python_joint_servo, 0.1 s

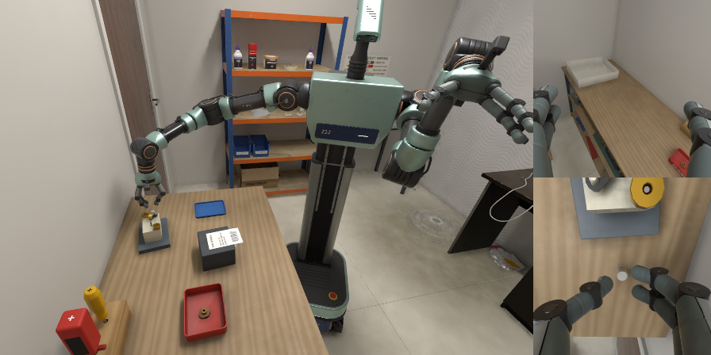R joints -7 74 63 77 -73 31, 361 -724 77, 4 -6 -100, 54 -84 7, 18, tips 0 -18 146, 12 17 146, -12 18 146. L joints 63 -16 112 -2 -104 90, 634 117 607, 92 -24 -31, -22 -97 12, 126, tips 0 75 145, 12 -74 147, -12 -74 147. Torso joints 752. Base. Camera 1101 -140 724, -84 -14 -52, -19 98 5
right.servo_j([-0.124, 1.297, 1.105, 1.343, -1.274, 0.544])
right.gripper.move(0.018)
right.move_thumb(0.000, -0.018, 0.146)
right.move_index(0.012, 0.017, 0.146)
right.move_middle(-0.012, 0.018, 0.146)
left.servo_j([1.103, -0.274, 1.962, -0.027, -1.816, 1.569])
left.gripper.move(0.126)
left.move_thumb(0.000, 0.075, 0.145)
left.move_index(0.012, -0.074, 0.147)
left.move_middle(-0.012, -0.074, 0.147)
torso.move(0.752)
base.move(0.000, 0.000, 0.000)

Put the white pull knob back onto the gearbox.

right.servo_j([-0.104, 1.237, 1.038, 1.303, -1.246, 0.492])
right.gripper.move(0.019)
